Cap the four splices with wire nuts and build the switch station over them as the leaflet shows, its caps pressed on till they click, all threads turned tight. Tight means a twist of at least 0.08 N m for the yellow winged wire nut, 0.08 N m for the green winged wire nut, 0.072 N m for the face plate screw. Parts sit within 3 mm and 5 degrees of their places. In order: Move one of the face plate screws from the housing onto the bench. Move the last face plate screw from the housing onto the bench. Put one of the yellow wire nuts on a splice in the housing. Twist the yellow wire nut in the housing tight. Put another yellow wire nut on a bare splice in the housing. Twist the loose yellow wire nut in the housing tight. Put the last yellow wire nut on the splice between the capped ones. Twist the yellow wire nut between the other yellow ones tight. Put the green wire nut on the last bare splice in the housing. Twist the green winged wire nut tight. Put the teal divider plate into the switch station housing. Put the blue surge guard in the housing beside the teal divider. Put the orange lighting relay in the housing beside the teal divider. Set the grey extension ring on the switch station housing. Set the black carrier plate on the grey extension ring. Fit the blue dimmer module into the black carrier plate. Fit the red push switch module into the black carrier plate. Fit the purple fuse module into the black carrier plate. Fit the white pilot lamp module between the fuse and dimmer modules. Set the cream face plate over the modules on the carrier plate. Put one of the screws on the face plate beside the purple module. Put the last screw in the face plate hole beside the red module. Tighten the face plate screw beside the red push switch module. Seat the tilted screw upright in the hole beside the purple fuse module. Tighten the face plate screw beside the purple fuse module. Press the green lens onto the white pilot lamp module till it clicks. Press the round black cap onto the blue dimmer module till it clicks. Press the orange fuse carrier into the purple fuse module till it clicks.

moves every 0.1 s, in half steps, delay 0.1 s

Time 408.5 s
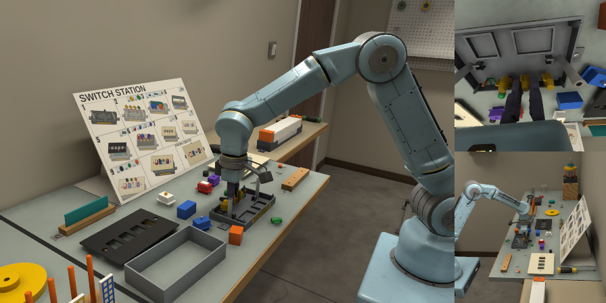C520 R508604437500600499444499417013e579512431

R497502506500576500500
R500502504500546500500
hold
R500502502500504498500
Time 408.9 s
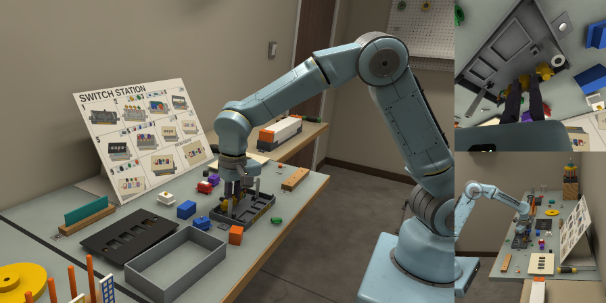C520 R507605438499600499414499449014e578513429

hold
R500502500500502500500
hold
hold
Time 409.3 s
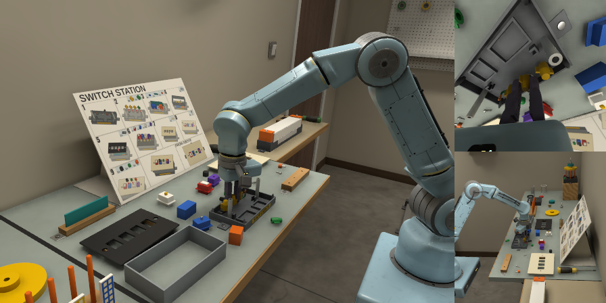C520 R507605438500600499413499450014e578513429

R500502502500514500500
R500502502500526500500
R500502502500520500500
hold
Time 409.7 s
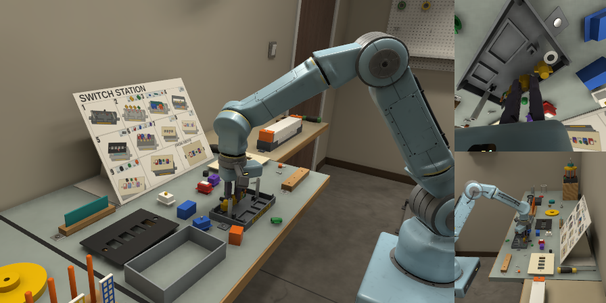C520 R507605438500600499408499460014e578513428

hold
R500502502500528500500
R500502504500550500500
R500502504500538500500
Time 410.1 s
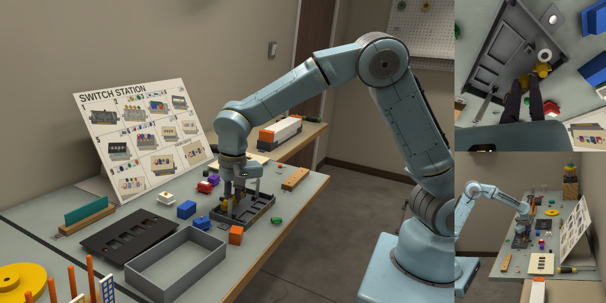C520 R507605438499600499404499473014e578513426

R502502502500516498505
hold
R502500502500506500500
hold
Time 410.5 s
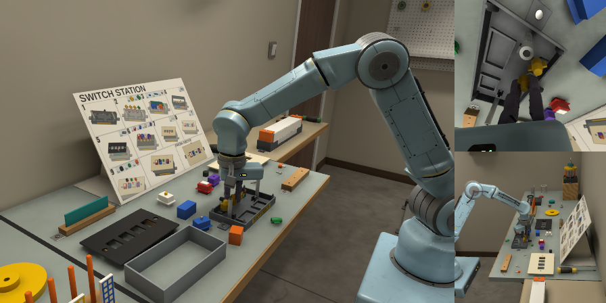C520 R507605438500600499402499482015e578513426

hold
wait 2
R502500502500506500510
R500498502500506500505
R500492502500500498500
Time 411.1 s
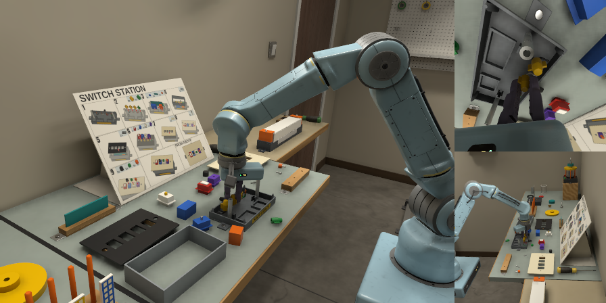C520 R507605438499600499401499483022e578513426

R500482502500494498500
R500472502502490500500
R502468500502488502513
R515472491500492500500
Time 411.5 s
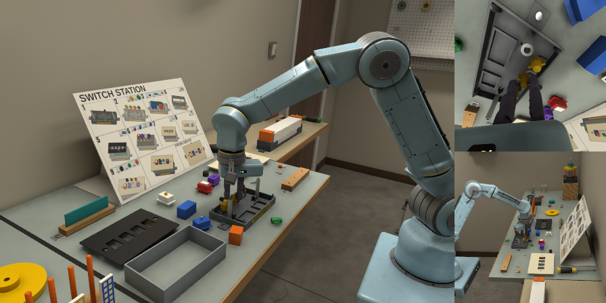C520 R507601438500600500403500478020e579512426

R532480481
R553492469500504500500
R570504463500508500500
R579516458500508500500
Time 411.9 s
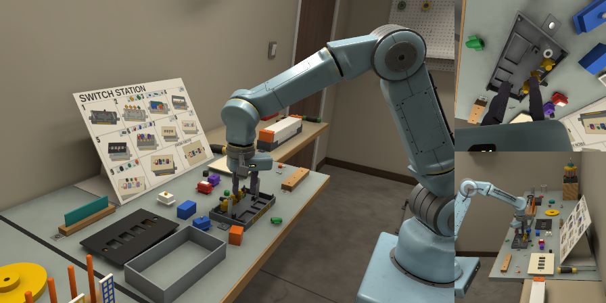C520 R515598433500600499403500477033e589507424

R576522459500508500500
R559528468
R538528480500502500500
R519518490500502498500
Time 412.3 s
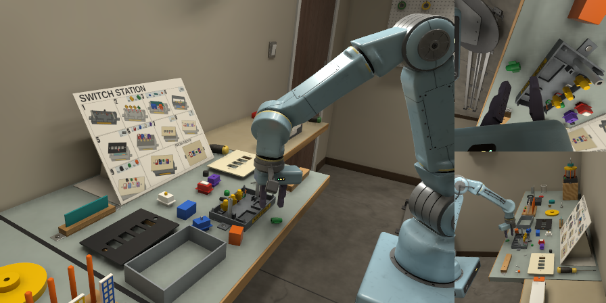C520 R530603426499600499402499482033e596503423

R506504497
R500500500500500500500
hold
hold
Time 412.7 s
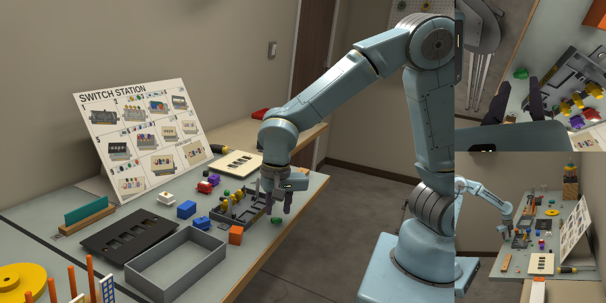C520 R531604425500600500402500483033e597503422

hold
R498514500
R498526498500502500500
R500532498
R502528500500502500500
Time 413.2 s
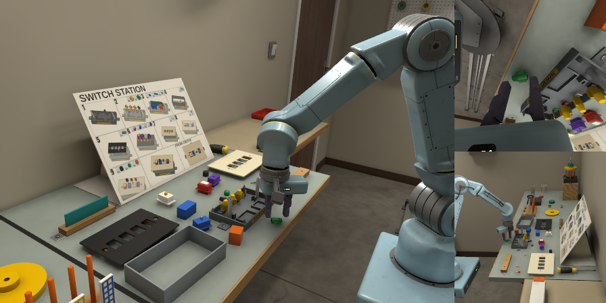C520 R531608425500600500401500483033e594504422

R504518500
R504506500500502500467
R504500500
hold
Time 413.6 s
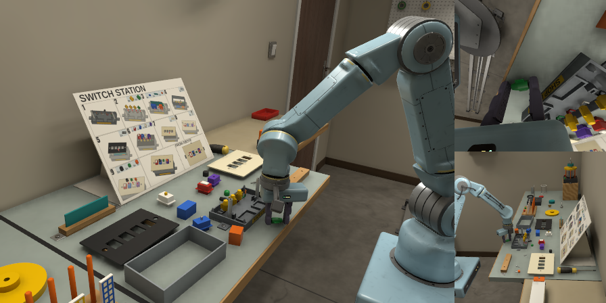C520 R532611425500600500401500485030e593505422

hold
hold
hold
hold
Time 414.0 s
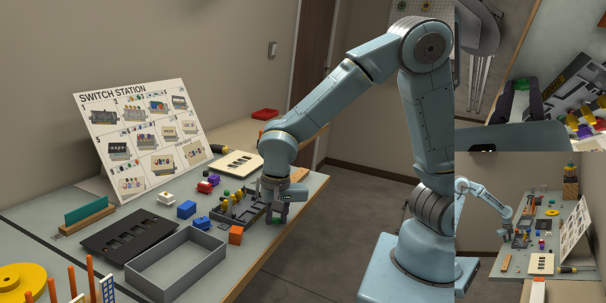C520 R532611425500600500401500485025e593505422

R500490500
R502480502500498500500
R511476515500492500500
R521476532500482500500
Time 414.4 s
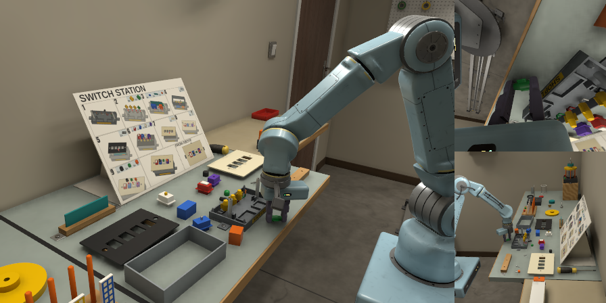C520 R532608425500600500401500483025e596503423

R535478554498468500500
R545484571498456500500
R550494579498450500500
R551504577498448500500
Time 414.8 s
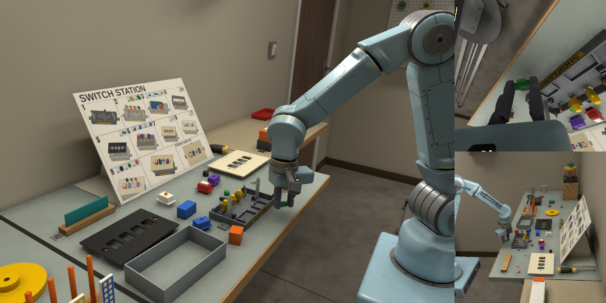C520 R540604438500600498409499458025e603500430

R540514560498460500500
R528518541498474500500
R514512521500488500500
hold
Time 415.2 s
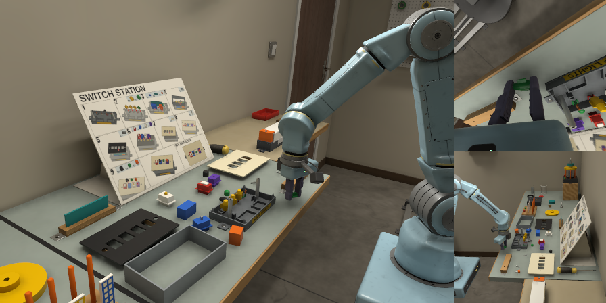C520 R548607450500600497423498436025e605500434

hold
hold
hold
R500508500
R500516502
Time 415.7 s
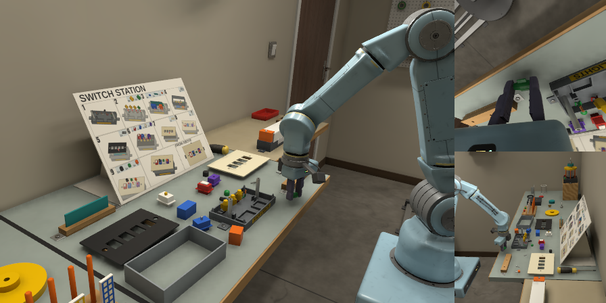C520 R548607450500600497423498436025e605500434

R500518502
R500516502500500500510
R500510502500500500506
hold
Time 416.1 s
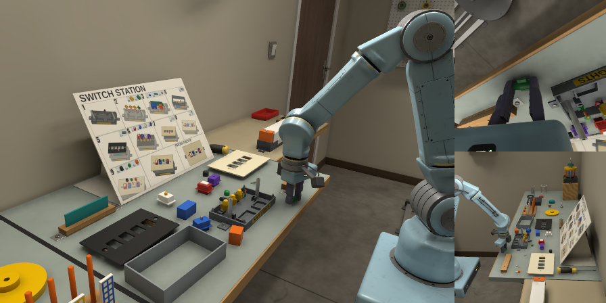C520 R548611451500600497423498436028e602501435

hold
R500500500
R500492500
R500480500
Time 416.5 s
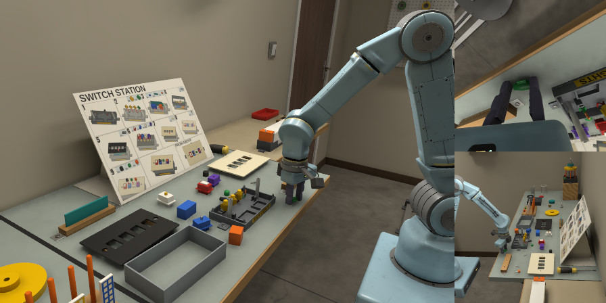C520 R548610451501600497423499436031e603500435

R498468500
R498466500500502502500
R500474502493514507500
R502484504487532513500
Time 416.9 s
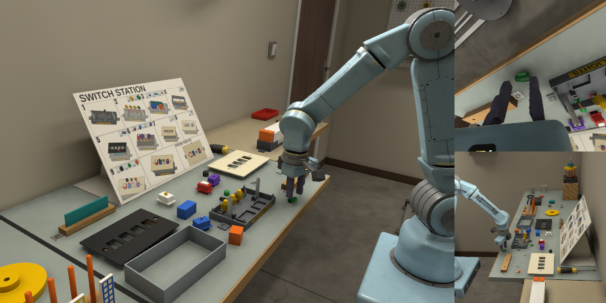C520 R548604451499600497422497437031e608499434

R499494506476550518500
R499498506468560521500
R501498508462566520500
R501498506460564518500
